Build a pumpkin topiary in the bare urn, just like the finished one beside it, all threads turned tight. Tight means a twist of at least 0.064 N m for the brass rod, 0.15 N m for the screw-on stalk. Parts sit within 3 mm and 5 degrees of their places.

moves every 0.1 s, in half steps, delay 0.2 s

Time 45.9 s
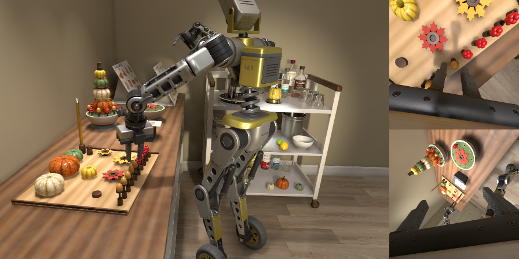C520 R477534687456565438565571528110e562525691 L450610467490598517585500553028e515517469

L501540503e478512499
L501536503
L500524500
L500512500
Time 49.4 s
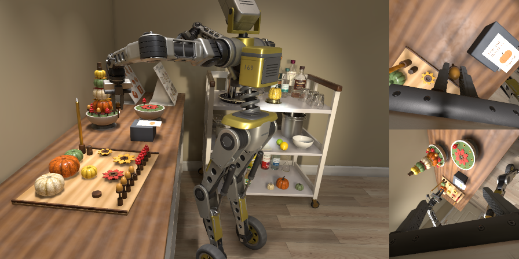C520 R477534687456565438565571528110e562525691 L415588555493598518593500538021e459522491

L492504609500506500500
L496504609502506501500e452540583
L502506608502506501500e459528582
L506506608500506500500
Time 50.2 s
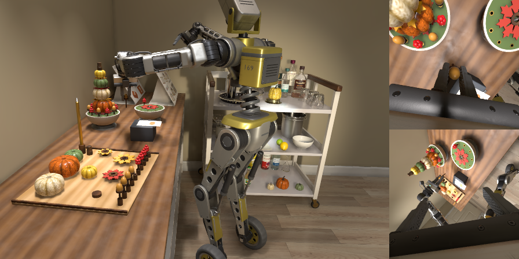C520 R477535687456565438565571528110e562525691 L414591603495598518595499530021e441539528

L514512608499504502500
L512512607502506501500
L511514604
L511514592502504501500
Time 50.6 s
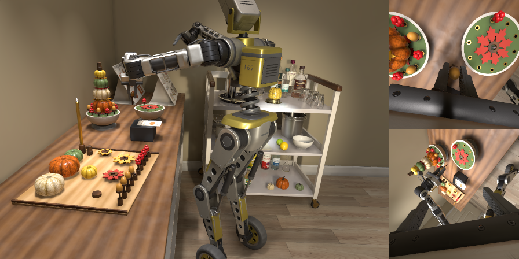C520 R477535687456565438565571528110e562525691 L417593627495598518596500527021e441542551

L509514575500506500500
L506512552500506500500
L504512533502504501500
L501508514502502501500
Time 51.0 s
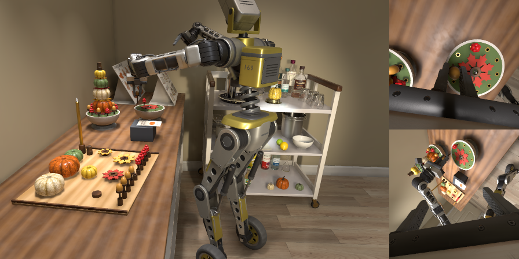C520 R477535687456565438565571528110e562525691 L419596646496598519597499523021e445543568

hold
hold
hold
L500512500501500498500
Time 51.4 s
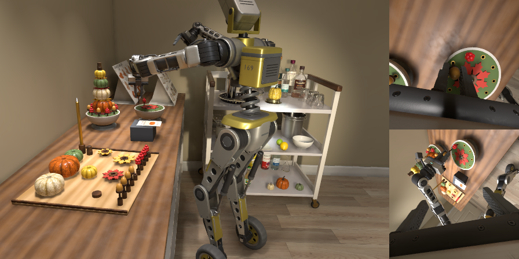C520 R477534687456565438565571528110e562525691 L419598649496598519598500522021e446543570

L502526501499500497500
L502536501
L500538500
L498534499
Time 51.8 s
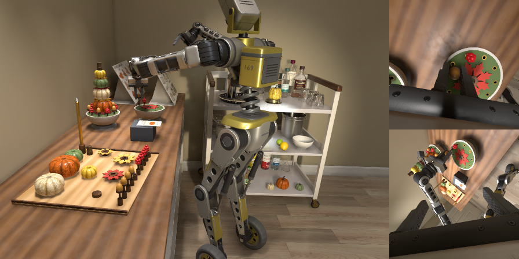C520 R477535687456565438565571528110e562525691 L420602649497598519598499522021e447545571

L500528500
L502516501
hold
hold
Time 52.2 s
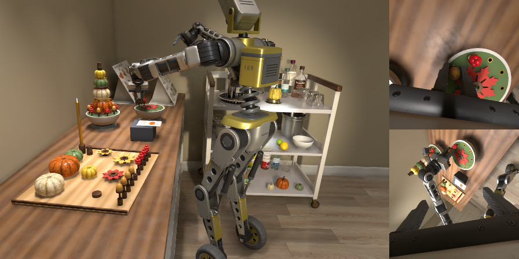C520 R477535687456565438565571528110e562525691 L420608649497598519598499522021e448548572

L500500500501500498511
hold
hold
hold
hold
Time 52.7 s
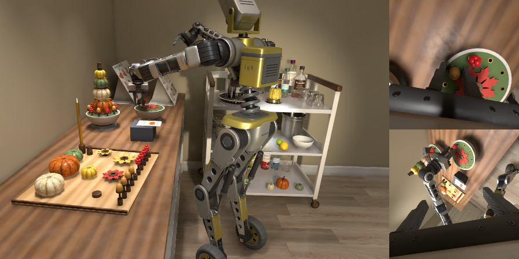C520 R477534687456565438565571528110e562525691 L420608649498598519598498522032e448548572

hold
hold
hold
hold
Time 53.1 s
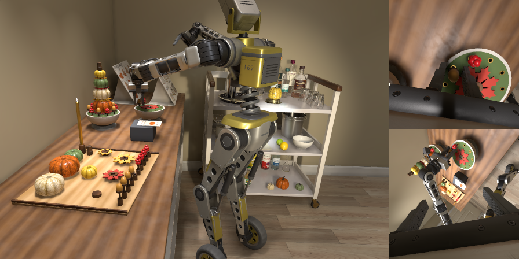C520 R477534687456565438565571528110e562525691 L420608649498598519598498522032e448548572

hold
hold
hold
L500500496504500500500e493496484
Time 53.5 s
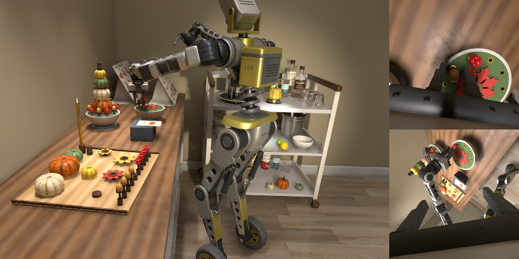C520 R477534687456565438565571528110e562525691 L420608649498598519598498522032e448548572

L501498494509500501500
L500498496511500502500
L501500498508500502500
L500500500506500501500
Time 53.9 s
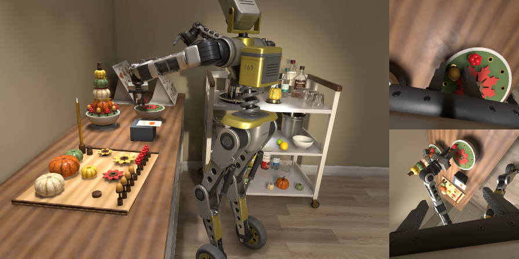C520 R477534687456565438565571528110e562525691 L420608648497597524598497522032e446548567

L500500500
hold
L500500500500500500486
L500500500
